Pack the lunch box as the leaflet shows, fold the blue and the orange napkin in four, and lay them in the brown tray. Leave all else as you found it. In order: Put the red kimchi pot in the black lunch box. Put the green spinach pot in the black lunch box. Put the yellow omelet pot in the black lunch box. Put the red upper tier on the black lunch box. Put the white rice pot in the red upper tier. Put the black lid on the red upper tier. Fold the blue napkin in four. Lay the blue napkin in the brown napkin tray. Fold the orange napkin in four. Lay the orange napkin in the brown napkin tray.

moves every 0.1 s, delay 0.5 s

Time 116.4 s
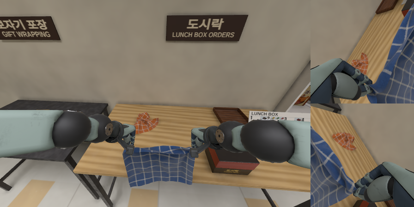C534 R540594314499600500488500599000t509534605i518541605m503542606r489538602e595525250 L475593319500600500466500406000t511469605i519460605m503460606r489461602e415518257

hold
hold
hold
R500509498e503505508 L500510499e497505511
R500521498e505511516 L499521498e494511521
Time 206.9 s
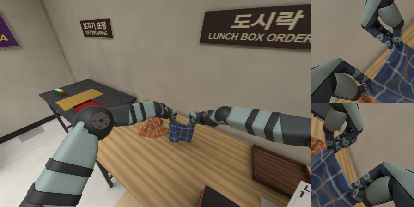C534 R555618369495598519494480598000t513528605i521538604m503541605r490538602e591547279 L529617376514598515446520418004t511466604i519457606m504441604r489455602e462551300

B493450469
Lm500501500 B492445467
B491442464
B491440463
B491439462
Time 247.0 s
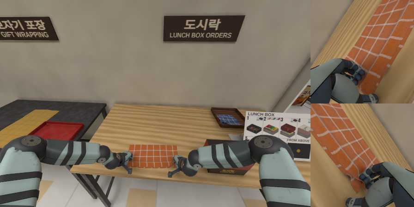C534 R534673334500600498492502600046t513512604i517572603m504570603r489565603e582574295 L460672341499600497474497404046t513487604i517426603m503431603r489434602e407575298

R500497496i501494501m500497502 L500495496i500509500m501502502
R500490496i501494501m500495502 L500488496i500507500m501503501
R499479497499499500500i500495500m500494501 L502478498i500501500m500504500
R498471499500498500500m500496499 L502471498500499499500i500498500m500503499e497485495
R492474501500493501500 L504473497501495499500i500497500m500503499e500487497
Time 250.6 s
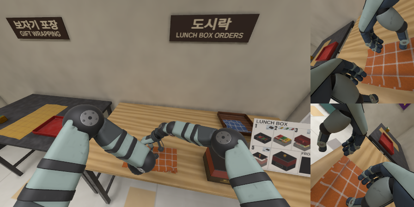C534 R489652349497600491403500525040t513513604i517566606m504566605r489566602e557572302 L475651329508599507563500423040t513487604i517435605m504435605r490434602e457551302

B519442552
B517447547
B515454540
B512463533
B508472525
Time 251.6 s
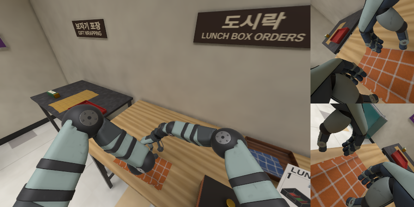C534 R488652348497600491403499525040t513513604i517566606m504566605r489566602e554572300 L474651329508599507563501423040t513487604i517435605m504435605r490434602e454551301

hold
hold
hold
hold
hold
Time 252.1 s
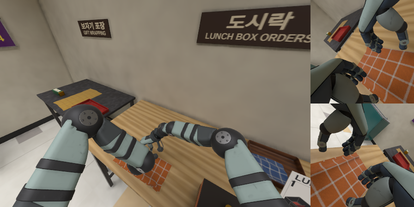C534 R488652348497600491403500525040t513513604i517566606m504566605r489566602e555572300 L475651329508599507563500423040t513487604i517435605m504435605r490434602e455551302

R500507502t500497500i500502500m500502500r500502500 L500507502t500502500i500497500m500497500r500498500
R501516506 L501517506
R502526510 L501526511500499500500r500498500
R502531512500499500500 L501531513
R501530509 L500530509500499500500
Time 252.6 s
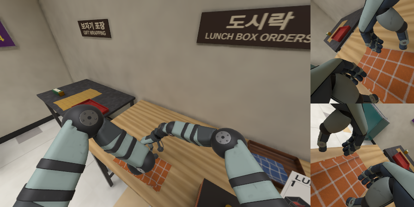C534 R488652348497600491403500525040t513513604i517566606m504566605r489566602e555572300 L475651329508599507563500423040t513487604i517435605m504435605r490434602e455551302

R500526505 L500526505
R501520501500500500500 L500520501
R501515499 L500515499
R500510498 L501510498
R500507498 L500507499
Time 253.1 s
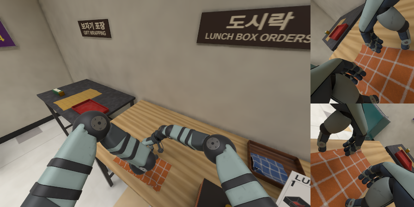C534 R489664353497599490403500524045t513511604i518568606m504568605r489568602e548585300 L475663334508599507564500423044t512489604i517432605m504432605r490432602e458562305

hold
Lm499500501
Rm500501501
hold
Rt500503500i500498500m500499501r500498500 Lt500498500i500502500m500501501r500502500
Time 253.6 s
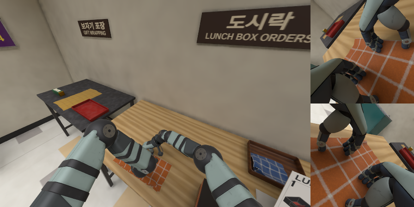C534 R489673355497599490403499524045t513510604i518568606m504567605r489568602e544593299 L476672335508599507564501424044t512489604i517432605m504432605r490432602e460569307

Rt500506500i500495500m500496501r500495500 Lt500495500i500505500m500504501r500505500
Rr500495500
Ri500495500m500495500r500495500 Lt500495500i500505500m500504501r500505500
Rt500504500i500494500m500495500r500494500 Lt500496500i500505500m500504501r500505500
Rt500504500i500494500r500494500 Lt500496500i500505500m500504501r500505500
Ri500494500m499496500r500494500 Lt500496500i500505500m500504501r500505500
Rt500505500i500494500m499496501r500494500 L501504498t500496500i500505500m500504501r500505500
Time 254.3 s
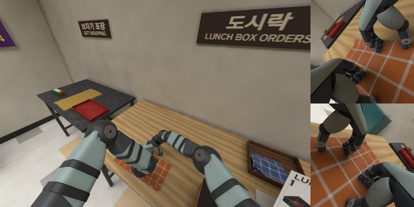C534 R489673355497600491403499524040t513512604i517565606m504566605r489565602e544593300 L475672336507599508564501423041t512488604i517435605m504433604r490435602e460569307

Ri500494500m499496501r500494500 Lt500496500i500505500m500504501r500505500
Rt500505500i500493500m500496501r500494500 Lt500496500i500506500m499499501r500505500
Rt500505500i500493500m500495500r500494500 Lt500496500i500506500r500506500
Rt500505500i500493500m500495500r500494500 Lt500496500i500506500r500506500
Rt500506500i500493500m500495500r500494500 Lt500495500i500506500r500506500
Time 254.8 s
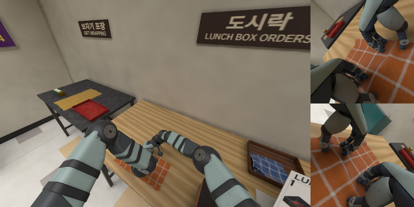C534 R489673355497599490403499524031t513515605i517557606m504561605r489557602e544593300 L475672336507599508564501423031t512483604i517443605m504437605r490442602e460569307

Rt500506500i500493499m500495500r500494499 Lt500495500i500507499r500506500
Rt500506500i500493498m499500500r500494499 Lt500495500i500508499r500506500
Rt500506500i500494498m500501500r500494500 Lt500495500i500508499r500506500
Rt500507500r500495500 Lt500494500i500507499r500506499
Rt500504499i500499500m500499500r500502500 Lt500493500i500507498r500506499
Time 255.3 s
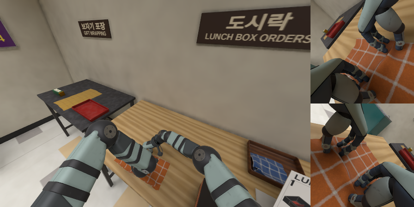C534 R488673355497599491403499524018t513521605i517547606m504556605r489547603e544593300 L476672336507599508564501423023t512479604i517450606m503437605r490451602e460569307

Rt500509497i499494498m500497499r500503500 Lt500493500i500506498
Rt500514495i499490496m500494499r500502500 Lt500496499i500504499m500499500r500501500
Rt501516495i499489496 Lt500492497i499506498m500502500r500495500
Lt501486495i498509496m500504499
Rm500497499r500499500 L499503498t501483494i498510496m500505500
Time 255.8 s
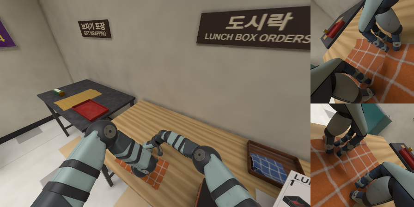C534 R489673355497599490403499524010t513527605i518543606m504556605r489539602e544593300 L476672336508599508564501423014t513474605i518456606m503439605r489459603e459569308

R501500498t500516495 L500500497i499510496m500503500
R501494498 L499494498
R501484499i496490496m500497500r500499500 L499484498
R501474499 L500474498t502486495i498511495m500501499r500501500
R501465498i497489495m500496499 L501466497m500501500
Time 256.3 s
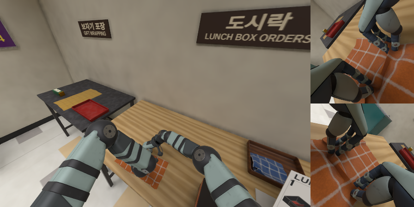C534 R489673355497599490403499524005t514529605i520542605m504552604r489541602e544593300 L476672336508599508564501424007t512470604i517459605m503441604r489457602e459569307

R500460498t503514495r500499500 L501461498e489472493
R500458499 L501458498i495509496m500501500e487471491
R500458500t503515495 L501458499r500501500
R502457500500502500500 L502459500500502500500
R507459500500504500500 L505460502500504500500
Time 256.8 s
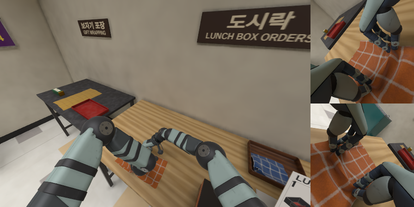C534 R489665354497599490403500524002t511531604i517542605m504551605r489540602e548583300 L476664335508599507564500423001t511465603i521460605m503444604r489456602e458560304

R515462502501508501500m500497499 L510462507501509501500
R523465504501513501500e528480494 L515466511501514502500
R530469505501517502500e533481492 L519469515501517502500
R534471506502519502500e534482490 L521471517502519502500
R535475507502520502500 L524475519503520501500
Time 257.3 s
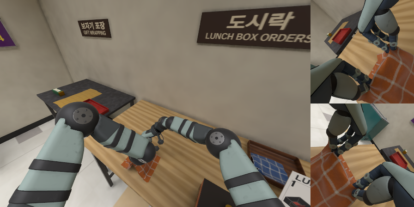C534 R489643355497599490404500526002t512531605i519540605m504550605r489539602e553567299 L477642335508599507563500422000t510462602i521460605m503445604r489457602e452543298

R534481506502520502500 L526481520503520501500
R535488506503520501500 L528488521503520501500
R536493507503520500500 L530494522504520501500
R536496507503520500500t503516494 L531497523504520500500
R535497507504519501500 L532497523504520500500
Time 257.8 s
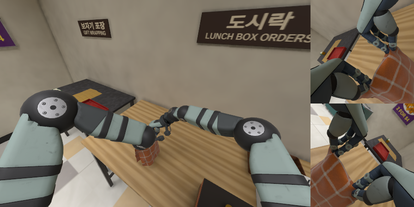C534 R503625358492600495415496552002t512531605i519540605m504550605r489539602e570556293 L486624343507599507538504408000t510462602i521460605m503445604r489457602e448535293

R535496507504519501500 L532497523504520500500
R535496507503520500500 L532498523504520500500
R535497507503520500500 L532498523504520500500
R535497507504520501500e514504494 L531498523504520500500
R534497506504519501500 L530498523504519500500
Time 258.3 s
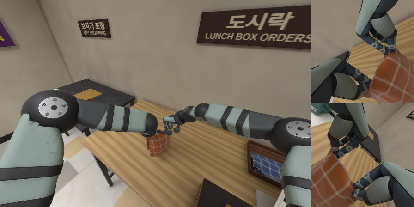C534 R523621362490599504440491580001t511530605i519540605m504550605r489539602e584552287 L502619355508599510501510401000t509461602i520462604m503445604r489457602e450538294

R532497506503518500500 L530498521504518500500
R526497505503515500500 L523499517503515500500
R519497503502511500500 L516499512502511500500
R510498501501506499500 L507500506501506500500
Lt505494498
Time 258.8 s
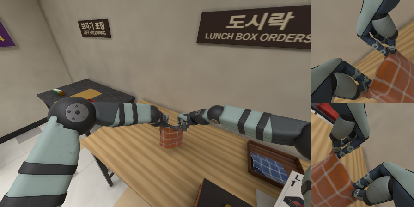C534 R542619366491599514474484595001t511531604i519540605m504550605r489539602e592552282 L520618368512598513465517408000t509460601i520462604m503445604r489457602e457545299

hold
R499499499500500500500
Lm500501500
hold
R499500498 Lt505494498
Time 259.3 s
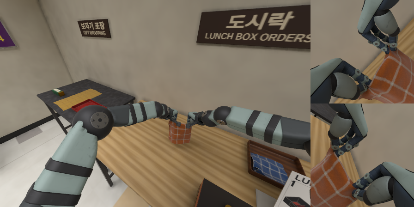C534 R553618369495598520494480598001t511531604i519540605m504550605r489539602e593551280 L530617375514598515446520418000t509459601i520461604m503445604r489457602e461551300

Lr500501500
hold
hold
hold
hold
